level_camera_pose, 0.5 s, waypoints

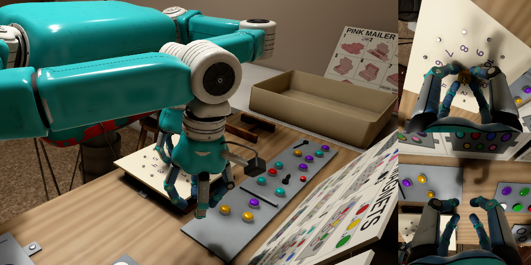R 17 323 389, 0 100 1, -99 0 -13, 31, tips 0 -22 123, 22 0 123, 0 22 123, -22 0 123. L -26 367 592, 1 100 0, 82 0 57, 29, tips 0 21 123, 22 0 123, 0 -22 123, -21 0 123. Base. Camera 419, 3 46 89, 100 -6 0
R504581347500600501401500487031t500500500i500500500m500500500r500500500 L494592398501600500582500557029t500500500i500500500m500500500r500500500 B500500500

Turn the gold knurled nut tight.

Rr499500501 L493592398500600501600500506006t500490497i486500495m500514495r514500495
